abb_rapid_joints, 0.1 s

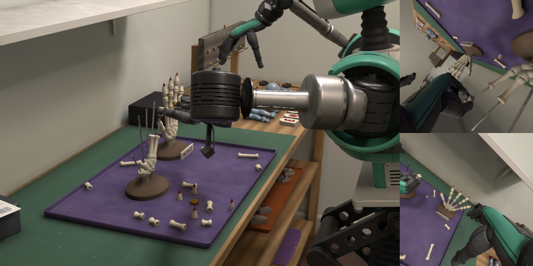R joints 66 76 -24 125 76 -93 39, 461 -300 299, 0 0 -100, 100 0 0, 96, tips 15 -12 123, 21 106 124, 4 106 125, -13 107 122, -28 104 102. L joints 107 31 -113 113 -7 -45 -2, 598 -44 197, 100 -1 3, 0 92 38, 1, tips 16 -35 124, 16 -58 126, 7 -45 62, -10 -43 56, -22 -42 51. Torso joints 193. Base. Camera -6 1385 644, 31 -90 -31, -94 -34 3
T_ROB_R: MoveAbsJ [66.3,76.1,-24.3,124.8,76.2,-93.2,39.5], vmax, fine, tool0;
T_ROB_R: g_MoveTo 96.0;
T_ROB_R: Set_thumb [15.0,-12.0,123.1];
T_ROB_R: Set_index [21.1,105.7,124.2];
T_ROB_R: Set_middle [4.0,106.3,125.3];
T_ROB_R: Set_ring [-12.5,106.7,121.6];
T_ROB_R: Set_little [-28.1,104.4,102.2];
T_ROB_L: MoveAbsJ [106.8,30.9,-113.3,113.0,-7.2,-45.3,-1.8], vmax, fine, tool0;
T_ROB_L: g_MoveTo 1.4;
T_ROB_L: Set_thumb [15.8,-35.0,124.3];
T_ROB_L: Set_index [16.3,-57.6,125.7];
T_ROB_L: Set_middle [6.7,-45.4,62.4];
T_ROB_L: Set_ring [-10.5,-43.2,55.5];
T_ROB_L: Set_little [-22.3,-42.2,50.6];
Set_torso [192.7];
Set_base [0.0,0.0,0.0];

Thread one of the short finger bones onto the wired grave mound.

T_ROB_R: MoveAbsJ [66.5,75.9,-24.4,124.7,76.1,-93.4,39.5], vmax, fine, tool0;
T_ROB_L: MoveAbsJ [104.1,32.1,-113.7,112.6,-10.8,-44.8,-0.8], vmax, fine, tool0;
T_ROB_L: g_MoveTo 0.0;
T_ROB_L: Set_thumb [16.7,-44.0,121.5];
T_ROB_L: Set_index [17.7,-49.1,122.9];
T_ROB_L: Set_ring [-10.3,-42.6,55.8];
T_ROB_L: Set_little [-21.7,-41.7,50.8];
Set_base [0.1,-0.1,0.0];
